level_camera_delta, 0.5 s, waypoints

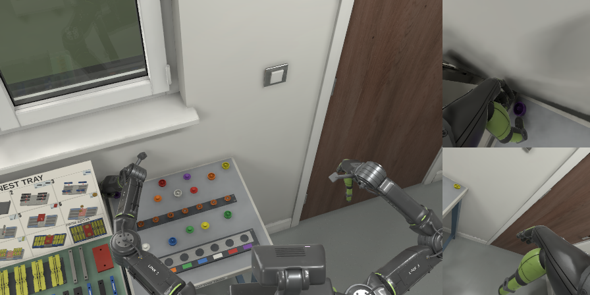R 414 1367 931, 0 100 0, -8 0 100, 96, tips 15 -12 123, 21 106 124, 4 106 125, -13 107 122, -28 104 102. L -393 1592 1037, -3 100 0, 95 3 -30, 24, tips 17 -20 106, 17 -74 108, 6 -43 74, -10 -40 66, -21 -39 60. Base. Camera 2406, 0 78 62, 100 0 0

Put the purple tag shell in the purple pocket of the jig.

R500500500500500500500 L500521500500500500501t500499500i500500500m500500499r500500500l500500501 B500500500
